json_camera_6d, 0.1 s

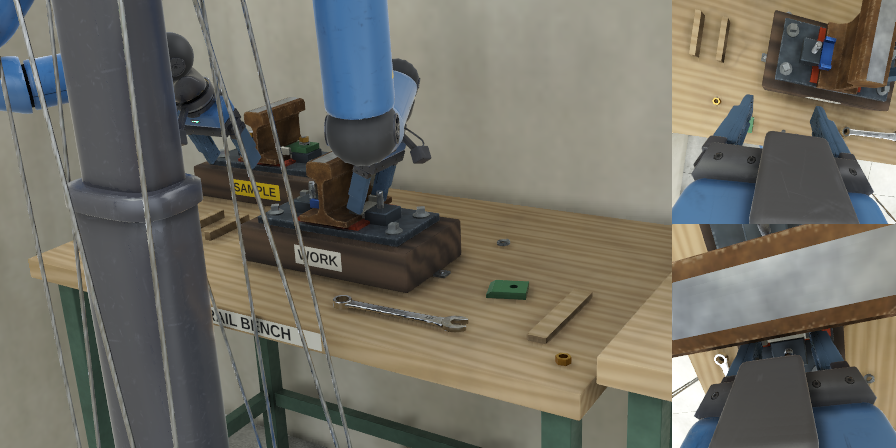R 56 -44 1655, -19 85 50, 58 -31 75, 65. L -178 -116 1614, 36 64 68, 82 12 -55, 80. Base. Camera 631, -8 -94 -33
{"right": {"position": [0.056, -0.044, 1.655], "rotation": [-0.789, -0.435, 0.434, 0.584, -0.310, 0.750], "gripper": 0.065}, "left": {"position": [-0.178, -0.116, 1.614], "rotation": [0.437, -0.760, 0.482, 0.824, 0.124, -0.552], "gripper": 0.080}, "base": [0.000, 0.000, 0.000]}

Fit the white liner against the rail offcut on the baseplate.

{"right": {"position": [0.056, -0.044, 1.656], "rotation": [-0.788, -0.435, 0.436, 0.585, -0.310, 0.749], "gripper": 0.076}, "left": {"position": [-0.178, -0.116, 1.614], "rotation": [0.437, -0.760, 0.482, 0.824, 0.124, -0.552], "gripper": 0.080}, "base": [0.000, 0.000, 0.000]}
